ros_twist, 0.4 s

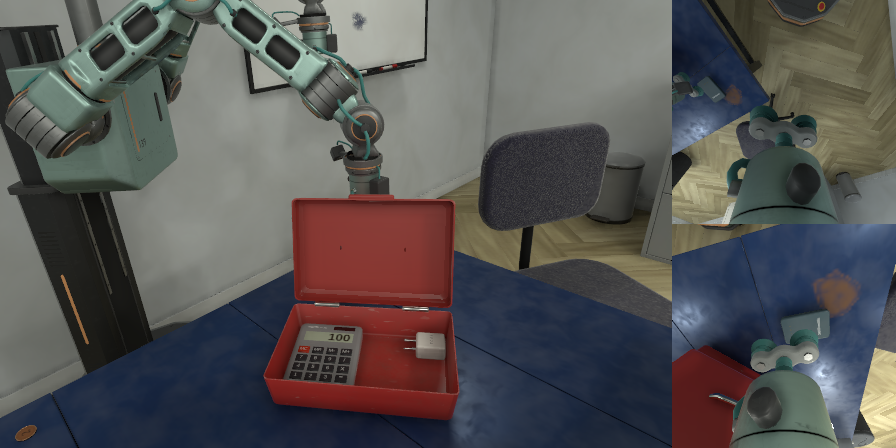R 619 -264 864, 1 -2 -100, 67 74 -1, 40. L 530 2 1089, 0 0 -100, 0 100 0, 40. Camera 605 -1030 1228, -5 90 -43, 100 3 -6

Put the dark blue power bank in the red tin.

right_twist: {linear: {x: 0.116, y: -0.008, z: -0.080}, angular: {x: 0.05, y: 0.04, z: -0.10}}
right_gripper: {position: 0.040}
left_twist: {linear: {x: 0.000, y: 0.000, z: 0.000}, angular: {x: 0.00, y: 0.00, z: 0.00}}
left_gripper: {position: 0.040}
